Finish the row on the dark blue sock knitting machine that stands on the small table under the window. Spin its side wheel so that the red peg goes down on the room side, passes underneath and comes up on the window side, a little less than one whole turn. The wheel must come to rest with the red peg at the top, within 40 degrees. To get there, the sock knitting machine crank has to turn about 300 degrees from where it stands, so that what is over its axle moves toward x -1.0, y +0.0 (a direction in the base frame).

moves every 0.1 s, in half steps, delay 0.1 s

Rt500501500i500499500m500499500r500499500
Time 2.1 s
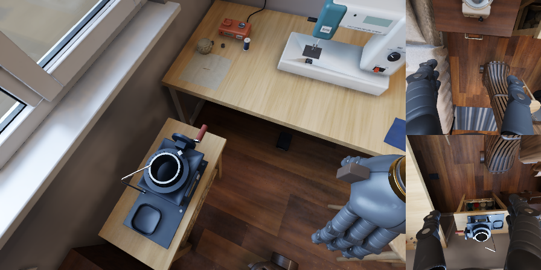C564 R551595260500600500457500410126t500425645i523574647m500574647r477574647e625564293 L429624122500600500543500590126t500576645i523426647m500426647r477426647e482522071

Rt500498498i500496500m500496500r500496500
Rt500511503i500482505m500482505r500482505
Rt500516505i500480505m500480505r500480505
Rt500517505i500480504m500480504r500480504
Rt500515504i500485502m500485502r500480503
Rt500511501i500489500m500489500r500480501
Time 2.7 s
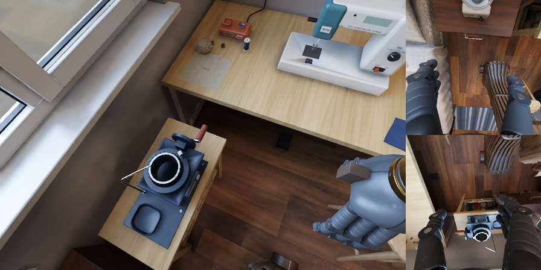C564 R550595260500600500457500410096t500438649i523552652m500552652r477552652e625564293 L429624122500600500543500590126t500576645i523426647m500426647r477426647e482522071

Rt500509501i500491500m500491500r500480500
Rt500508500i500493499m500493499r500480499
Rt500510499i500493498m500493498r500480497
Rt500511498i500494498m500494498r500480496
Rt500512498i500494498m500494498r500481495
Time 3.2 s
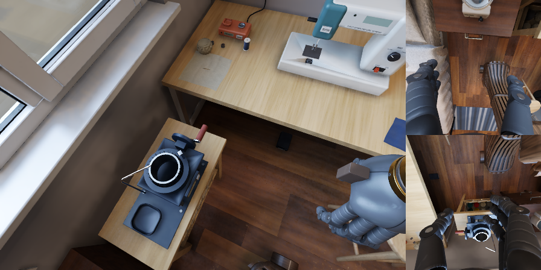C564 R550595260500600500457500410070t500451650i523539650m500539650r477523651e625564293 L429624122500600500543500590126t500576645i523426647m500426647r477426647e482522071

Rt500512497i500494498m500494498r500481494
Rt500512496i500494498m500494498r500482493
R492498504499496502500i500494498m500494498r500483492
R481494513498488506500r500483490
R469490522496478512500i500498499m500498499r500486491
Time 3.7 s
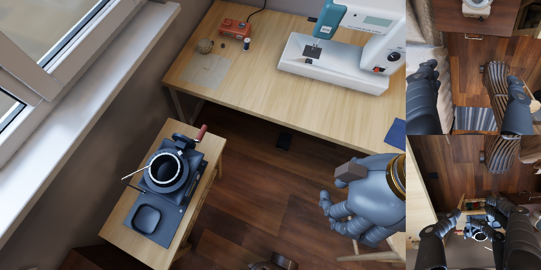C564 R549595261499600500459499409046t500467646i523531647m500531647r477496642e625564292 L429624122500600500543500590126t500576645i523426647m500426647r477426647e482522071

R457488528497472515500r500489491
R451490536497470518500r500493493
R451488536499470519500r500496494
R450490538499468519500r500497494
R450492540500470517500r500497494 L500498500
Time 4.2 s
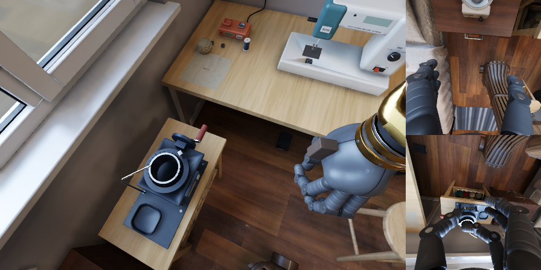C564 R537592269485599494486492401043t500469645i523529647m500529647r477483630e618573299 L429624122500600500543500590126t500576645i523426647m500426647r477426647e482522071

R449494542501470518500r500498494 L501500498
R448496544501470518500r500498494e484516511
R447500548503470520500r500498494e486516509
R449502552505470521500r500498494e487510508 L500498500
R450506555506470519500r500498494e487518508
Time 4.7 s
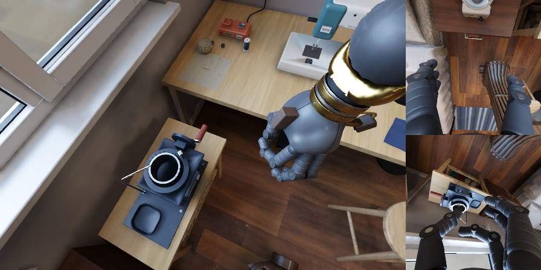C564 R522591281471595488516493402043t500469645i523529647m500529647r477479620e614576302 L429624122500600500543500590126t500576645i523426647m500426647r477426647e482522070

R450512558507470520500r500499494e486512509
R449518562509470519500r500499494e448586524 L499500502
R450524565509472519500r500499494e434606529
R446534570511470518500r500500494
R451544573513472517500r500500494
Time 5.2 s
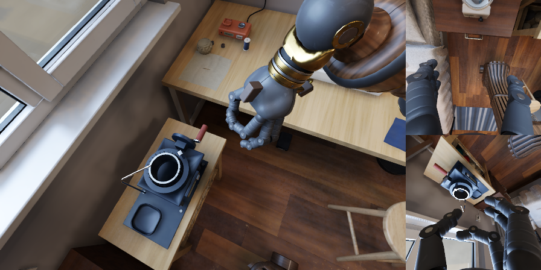C564 R508596298458589484544504410043t500469645i523529647m500529647r477477611e604591306 L429624122500600500543500590126t500576645i523426647m500426647r477426647e482522071

R456550570514472515500r500500494
R459556566517472515500r500500494
R463564564516474512500r500501494 L501500498
R470570560514476511500r500501494 L504498498
R473576557516476509500r500501495 L503498500
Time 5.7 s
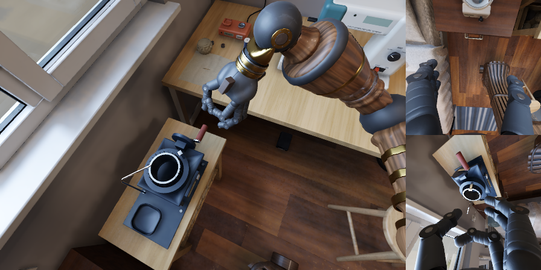C564 R497612317452586483564521426043t500469645i523529647m500529647r477478602e595607307 L430624122500600500543500591126t500576645i523426647m500426647r477426647e482522070

R475582554515476506500
R478588551515478503500r500500498
R484590545516478502500r500500499
R490592537514478501500
R494594528513478499500 L501498498
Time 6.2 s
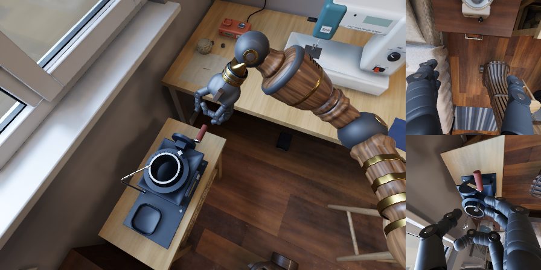C564 R491633330451586483576532444043t500469645i523529647m500529647r477478598e588620304 L429624122500600500543500590126t500576645i523426647m500426647r477426647e482522071

R496584522513480499500 L501500498
R498570516511484498500 L501500498
R500546510507490498500
R500516503503496500500
hold
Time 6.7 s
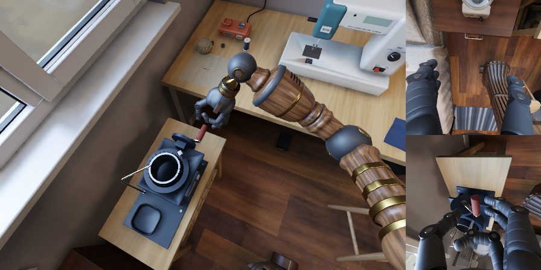C564 R490654335455588483585536460043t500469645i523529647m500529647r477478598e584630300 L429624122500600500543500590126t500576645i523426647m500426647r477426647e482522071

R501498498
hold
R494514495
R484538491
R477554488
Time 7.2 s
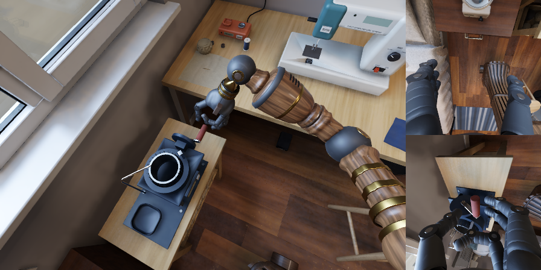C564 R489656335455588483585536461043t500469645i523529647m500529647r477478598e584631299 L430624122500600500543500590126t500576645i523426647m500426647r477426647e482522071

R474554488
R477546491
R483534493
R489520494
hold
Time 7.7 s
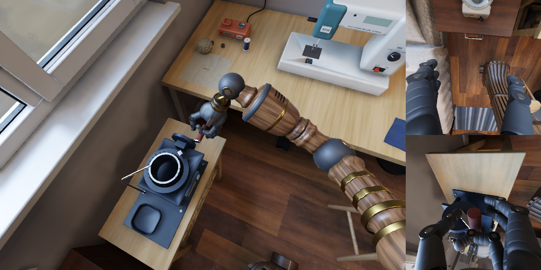C564 R484668332455588483585536461043t500469645i523529647m500529647r477478598e578639295 L429624122500600500543500590126t500576645i523426647m500426647r477426647e482522071

hold
Rt500502500i500498500m500498500
Rt500518501i500491502m500491502r500501502
Rt500518500i500490501m500490501
Rt500519499i500489500m500489500
Rt500513498i500487498m500487498r500502503
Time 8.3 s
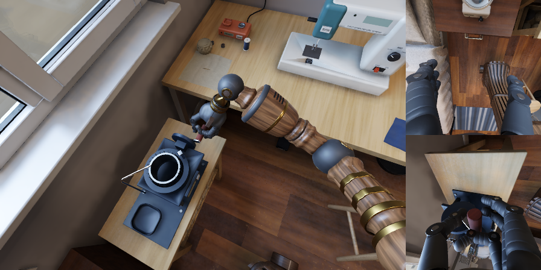C564 R483669332455588483585536461023t500481646i523522648m500522648r477478597e577640294 L429624122500600500543500590126t500576645i523426647m500426647r477426647e482522071

Ri500487498m500487498
Rt500505499i500489498m500489498
Rr500501502
Ri500496499m500496499r500499501
R500500500r500498499 L502498501
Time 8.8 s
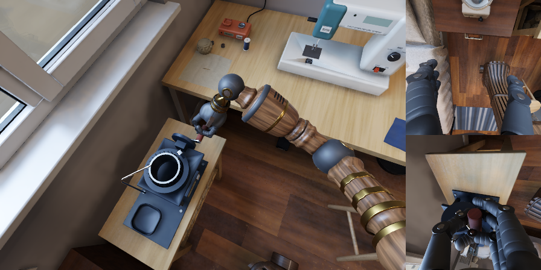C564 R483669332455588483584536460000t500492644i523508646m500508646r477479599e577640294 L429624122500600500543500590126t500576645i523426647m500426647r477426647e482522071

R498500499r500498498 L500500500
Rr500498496 L500500497
Rr500500499
hold
Rr500501501
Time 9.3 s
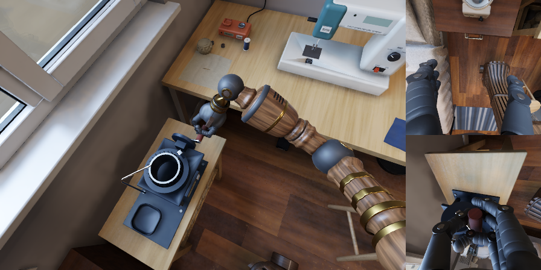C564 R483669332455588483585536461000t500491644i523506645m500507646r477477596e577640294 L429624122500600500543500590126t500576645i523426647m500426647r477426647e482523070

R502500501
R503500502 L500500503
R503500502
hold
hold
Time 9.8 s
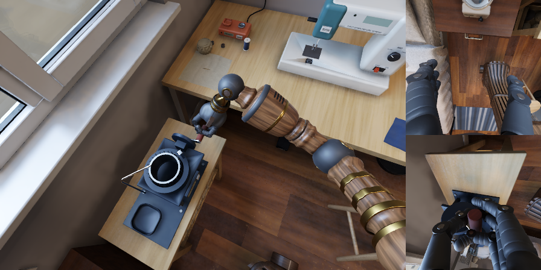C564 R483669333455588483585536461000t500491644i523506645m500507646r477478597e577640294 L429624122500600500543500590126t500576645i523426647m500426647r477426647e482522071

R505512496
R509526494
R509544494
R505558496r500501503 L501498498
R496562499r500502504
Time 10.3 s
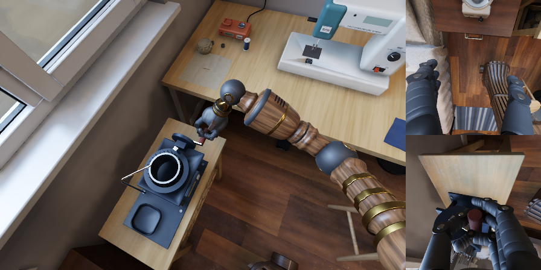C564 R485676331455588483585536461000t500492644i523506645m500507646r477478596e580641293 L430624122500600500543500590126t500576645i523426647m500426647r477426647e482522071

R486560505r500502505
R475556514r500502504
R467552518r500501502
R459540522r500500499
R453530523501502498500r500499497
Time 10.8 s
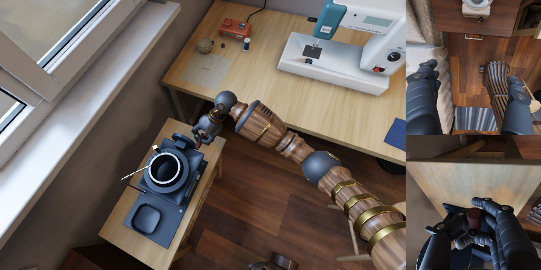C564 R480690334455588483585536461000t500491644i523506645m500507646r477479600e572647288 L429624122500600500543500590126t500576645i523426647m500426647r477426647e482522071

R448518524r500498495
R444508526r500498496
R444494526r500498497 L501500498
R445482524m500497499r500499500
R449466522502500501500m500494498r500500504
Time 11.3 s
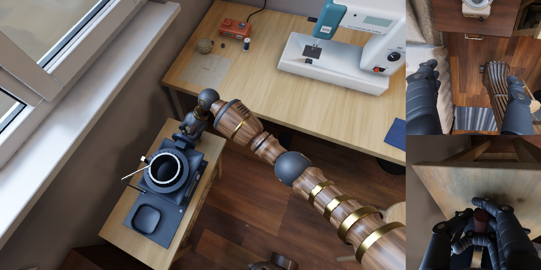C564 R465694341455588483585535460000t500492644i523506645m500510647r477477594e550642287 L429624122500600500543500590126t500576645i523426647m500426647r477426647e482522071

R456454520m500490497r500501504
R467446518m500488495
R476442512m500487495r500501501
R485438507m500488494r500501500
R497436500m500495497 L503498500
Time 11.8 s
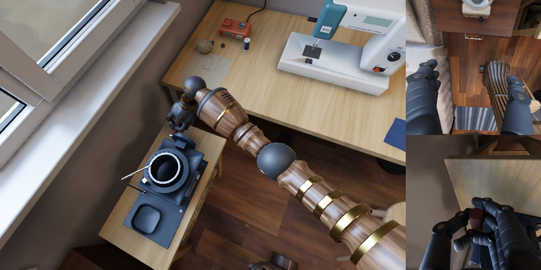C564 R455682346455588483584536460000t500491644i523506645m500505646r477478598e537630289 L429624122500600500543500590126t500576645i523426647m500426647r477426647e482522070

R510434497m500498498
R517440490m500500499
R526446485m500500499
R536452482t500505499m500500499
R547462477t500507498
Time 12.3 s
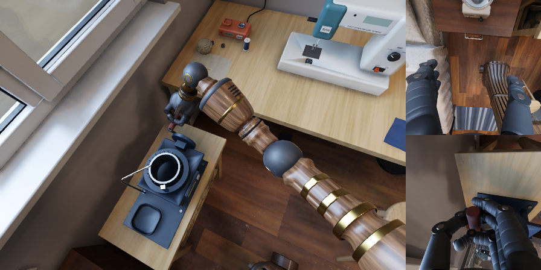C564 R458666344455588484584536460000t500489645i523506645m500507646r477478597e541631291 L429624122500600500543500590126t500576645i523426647m500426647r477426647e482522070

R552472476t500510497m500499499
R548484478t500512495m500498499
R539494484t500511494m500499500
R522500491
Rt500507495
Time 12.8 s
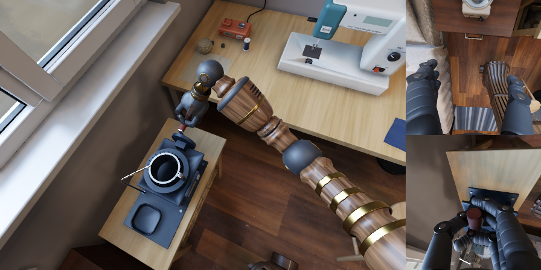C564 R469660339455588484584536460000t500495644i523506645m500509646r477478597e555636293 L429624122500600500543500590126t500576645i523426647m500426647r477426647e482522071

Rt500501499r500500501
Rt500499500
Rt500491502i500511501m500511501r500500502
Rt500481501i500510500m500510500
Rt500481501i500511500m500511500r500501503
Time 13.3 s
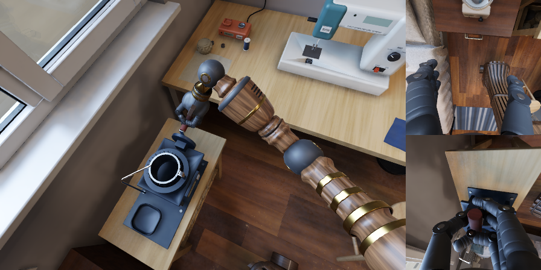C564 R470661338455588483585536460003t500491644i523510646m500512646r477478597e556636294 L429624122500600500543500590126t500576645i523426647m500426647r477426647e482522071

Rt500484501i500512501m500511501r500501504
R500500500i500511501m500509501r500502504 L500500500
L498500503
R500502503m500503500r500503502 L498500503
Rr500503501
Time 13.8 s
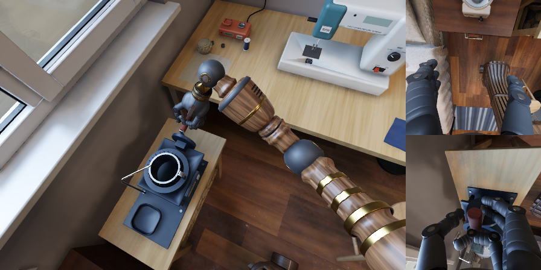C564 R470660338455588483584536460035t500473645i523525647m500525647r477478599e556636293 L429624122500600500543500590126t500576645i523426647m500426647r477426647e483522071

Rr500502500
Rr500501499
R498502499r500499500
Rr500498500
Rr500497501
R502496501t500498500i500502500m500502500r500515532
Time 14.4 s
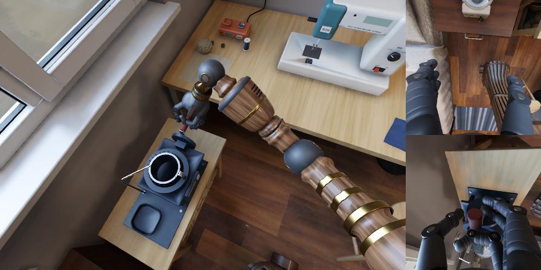C564 R470660338455588483584536460036t500472645i523526647m500526647r477479597e556636294 L429624122500600500543500590126t500576645i523426647m500426647r477426647e482522071

R514476505t500489500i500511500m500511500r500576551
R527450510t500481500i500519500m500519500r500594542
R538438513t500477500i500523500m500523500r500606514
R543434516i500516499m500514498r500582492
R540430517r500551487
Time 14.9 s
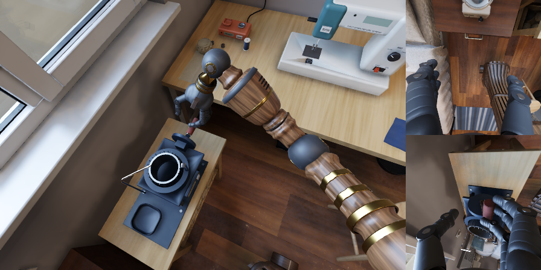C564 R475651340455588483584536460073t500458646i523547647m500549647r477538647e560632297 L429625122500600500543500590126t500576645i523426647m500426647r477426647e482522071

R529438511i500502499m500501499r500489502
R513464502m500499500r500470509
R503488500r500469509
Rr500481504
R502500501i500500501
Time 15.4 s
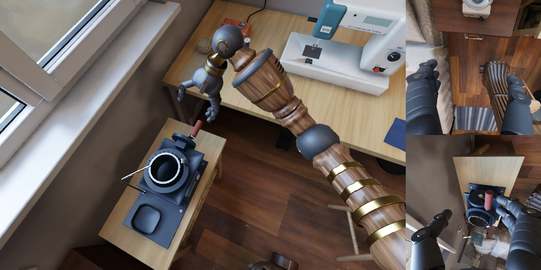C564 R481639342455588484584536460085t500448645i523551646m500552646r477564644e563627300 L429624122500600500543500590126t500576645i523426647m500426647r477426647e482523070

hold
hold
R503498500 L500500500
hold
hold
